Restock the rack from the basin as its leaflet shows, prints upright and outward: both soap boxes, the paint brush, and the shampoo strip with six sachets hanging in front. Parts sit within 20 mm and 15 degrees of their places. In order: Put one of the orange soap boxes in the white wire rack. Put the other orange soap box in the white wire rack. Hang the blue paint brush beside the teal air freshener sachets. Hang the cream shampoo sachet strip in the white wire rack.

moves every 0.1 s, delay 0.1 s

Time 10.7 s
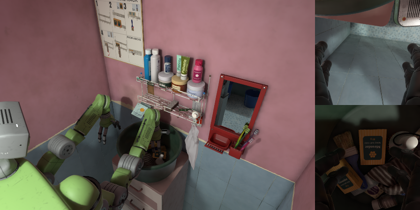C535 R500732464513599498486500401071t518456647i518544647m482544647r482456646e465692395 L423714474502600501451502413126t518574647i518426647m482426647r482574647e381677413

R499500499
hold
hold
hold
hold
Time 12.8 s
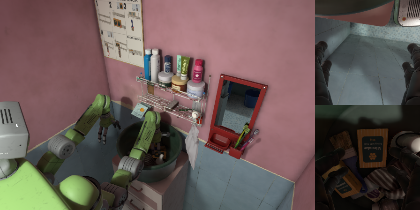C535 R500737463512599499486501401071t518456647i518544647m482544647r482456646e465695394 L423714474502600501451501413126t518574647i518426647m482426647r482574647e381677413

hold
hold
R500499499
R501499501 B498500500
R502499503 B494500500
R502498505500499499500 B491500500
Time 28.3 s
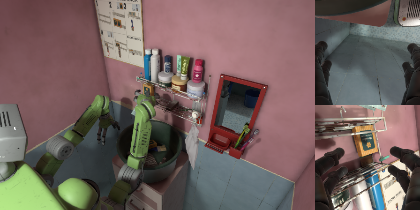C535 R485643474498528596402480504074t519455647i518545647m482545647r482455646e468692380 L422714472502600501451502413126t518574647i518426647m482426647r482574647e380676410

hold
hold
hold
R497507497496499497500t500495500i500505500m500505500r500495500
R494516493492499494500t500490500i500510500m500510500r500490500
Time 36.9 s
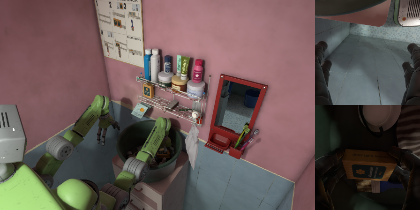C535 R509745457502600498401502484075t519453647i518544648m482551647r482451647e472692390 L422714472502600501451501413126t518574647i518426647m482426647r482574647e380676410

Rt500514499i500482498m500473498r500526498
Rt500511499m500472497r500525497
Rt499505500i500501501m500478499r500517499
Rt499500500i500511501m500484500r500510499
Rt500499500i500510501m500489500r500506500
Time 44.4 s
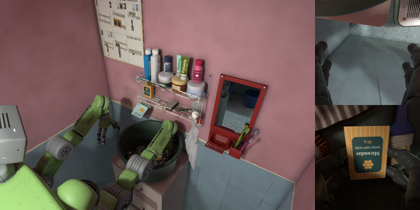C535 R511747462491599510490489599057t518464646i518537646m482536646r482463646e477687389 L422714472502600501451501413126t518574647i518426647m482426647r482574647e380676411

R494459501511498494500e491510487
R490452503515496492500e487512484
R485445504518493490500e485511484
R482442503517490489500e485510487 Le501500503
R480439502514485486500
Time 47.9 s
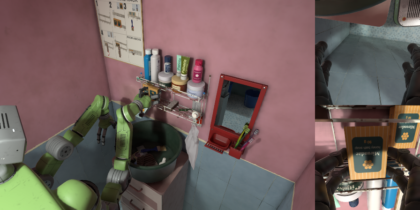C535 R495641481550507586414501550057t518464646i518537646m482536646r482463646e453702384 L422714472502600501451502413126t518574647i518426647m482426647r482574647e380676411

R513510518
R512512516
R510511512
R507512509
R503508505
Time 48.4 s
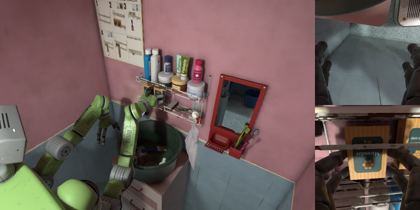C535 R502648490550508586414501550057t518464646i518537646m482536646r482463646e456700387 L422714472502600501451502413126t518574647i518426647m482426647r482574647e380676410

R501505502
R500502500
hold
hold
hold
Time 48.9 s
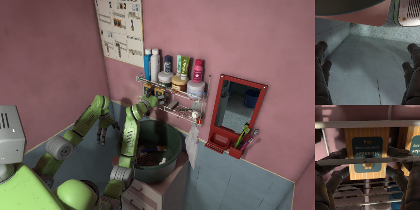C535 R503650491550508586414501550057t518464646i518537646m482536646r482463646e456701387 L422714472502600501451502413126t518574647i518426647m482426647r482574647e380676410

Rt500514497i500479496m500479496r500521496
Rt500505499i500493499m500493499r500507499
Rt500499500i500501500m500501500r500499500
Rt500499500i500501500m500501500r500499500
Rt500498500i500502500m500502500r500499500
Rt500498500i500502500m500502500r500498500
Rt500497500i500503500m500503500r500497500
hold
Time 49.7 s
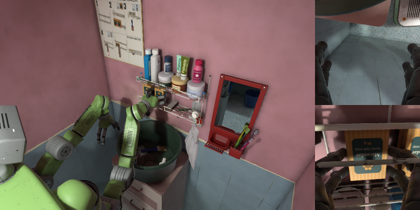C535 R503650491550509586414501550065t518460646i518540646m482540646r482460646e456701387 L422714472502600501451501413126t518574647i518426647m482426647r482574647e380676411

hold
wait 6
R498497496
R495496492
R490496486
R485497479
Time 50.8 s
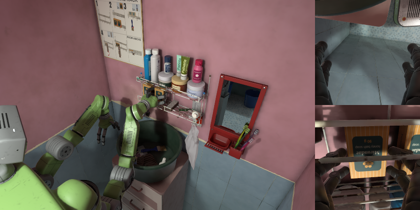C535 R502649490550508586414501550067t518458646i518542646m482541646r482458646e456702386 L422714472502600501451501413126t518574647i518426647m482426647r482574647e380676411

R479496470
R475496463499499501500
R476503462496498505500
R480513465492497511500
R487527474486495518500
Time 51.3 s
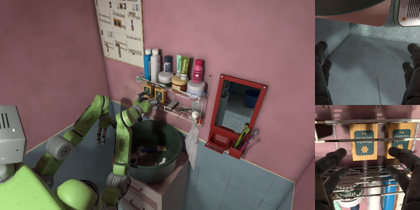C535 R490650473548513587412498548067t518458646i518542646m482541646r482458646e451707378 L422714472502600501451501413126t518574647i518426647m482426647r482574647e380676411

R492538483479494523500
R497544491473496524500
R500545497470499522500e514471516 Le501499502
R501546501468502519500
R501547503468505517500
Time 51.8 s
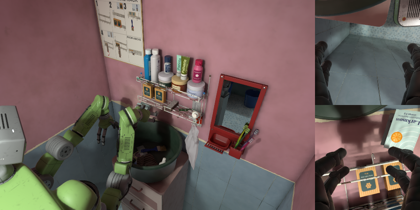C535 R487672467529562573414484548068t518458646i518542646m482541646r482458646e456695381 L422714472502600501451501413126t518574647i518426647m482426647r482574647e380676411

R498550501470508516500
R496553499473510514500
R495555499479512513500
R495556502484515513500
R495558505488519513500
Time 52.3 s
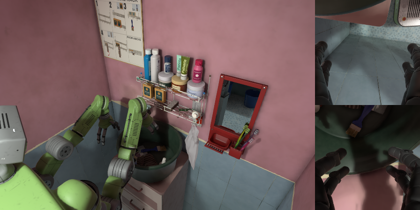C535 R486698467517592535426488566068t518458646i518542646m482541646r482458646e457686385 L422714472502600501451502413126t518574647i518426647m482426647r482574647e380676410

R496558508490523512500
R497557508490526512500
R497553507490527511500
R497540504492522508500
R498525501495515504500
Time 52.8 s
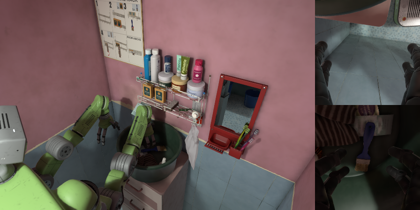C535 R484728471504599510463493592068t518458646i518542646m482541646r482458646e459684392 L422714472502600501451502413126t518574647i518426647m482426647r482574647e380676410

R499511499498508502500
hold
hold
hold
hold
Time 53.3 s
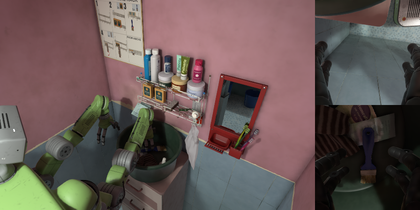C535 R483735471501600504477496597068t518458646i518542646m482541646r482458646e460682395 L422714472502600501451502413126t518574647i518426647m482426647r482574647e380676410

hold
hold
R500500499
hold
hold
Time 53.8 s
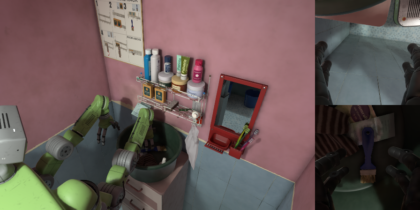C535 R483735472501600504476496597068t518458646i518542646m482541646r482458646e460682395 L422714472502600501451501413126t518574647i518426647m482426647r482574647e380676410

hold
R499502498500500501500t500506500i500494500m500494500r500506500
R499506499499501502500t500511500i500489500m500489500r500511500
R499510499498501503500t500512500i500488500m500488500r500512500
R499513499498501504500t500511500i500488500m500489500r500512500
R499514499498500504500t500504499i500494499m500494499r500507499
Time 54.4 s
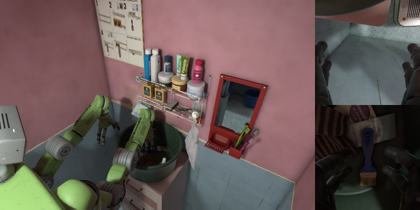C535 R483738472498600502477497597049t518468646i518533646m482533646r482467646e461682396 L422714472502600501451502413126t518574647i518426647m482426647r482574647e380676410

R499514500498500504500t500501500i500500501m500499500r500501500
R500514499498500504500t500501500i500500501m500499500r500501500
R500513498499500503500t500507499i500490498m500490498r500510498
R499512498t500501500i500498500m500499500r500501500
R499510498t500503500i500494499m500495499r500505499
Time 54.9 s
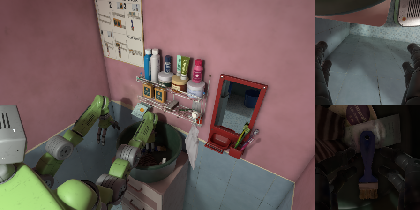C535 R483746472491600498478500597036t518474646i518527646m482526646r482474646e464679400 L422714472502600501451502413126t518574647i518426647m482426647r482574647e380676410

R499507497t500498501i500503501m500503501r500496501
R499505497
Rt500497501m500503501r500497501
hold
Rt500496501
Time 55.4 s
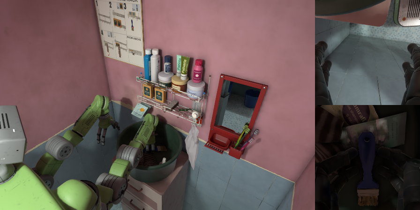C535 R483750473491600499478499597032t518476646i518525646m482525646r482475646e464681400 L422714472502600501451502413126t518574647i518426647m482426647r482574647e380676410

hold
Rt500500501i500498500m500498500r500502500
Rt500503500i500496500m500496500r500505500
hold
Rt500504500i500496500m500496500r500505500
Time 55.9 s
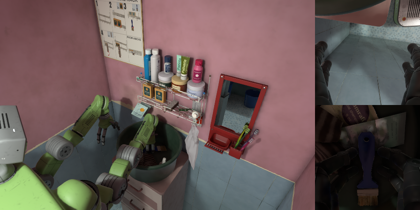C535 R483750472491600499478499597029t518478646i518523646m482523646r482477646e464681400 L422714472502600501451502413126t518574647i518426647m482426647r482574647e380676410

Rt500499500i500496500m500496500r500505500
Ri500501500m500496500
Rt500498500m500496500r500505500
Rm500496500r500505500
Rm500496500r500505500
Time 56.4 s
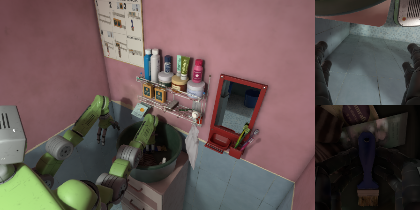C535 R483750472491600499478499597028t518478646i518522646m482518646r482482646e464681400 L422714472502600501451501413126t518574647i518426647m482426647r482574647e380676410

Rt500501500i500497500m500497499r500504499
Rt500508498i500487496m500488495r500513495
Rt500514495i500479492m500479491r500521490
Rt500516494i500478491m500477489r500525488
Ri500478491m500477490r500525488
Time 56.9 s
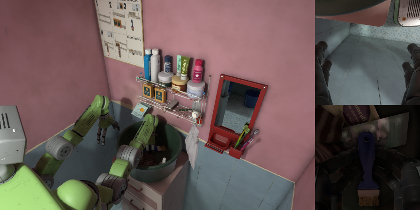C535 R484750472491600499478499597022t518480645i518518645m482516646r482484647e464681400 L422714472502600501451502413126t518574647i518426647m482426647r482574647e380676410

Rt500515495
hold
hold
R498496497
R498490497501501499500e499502497
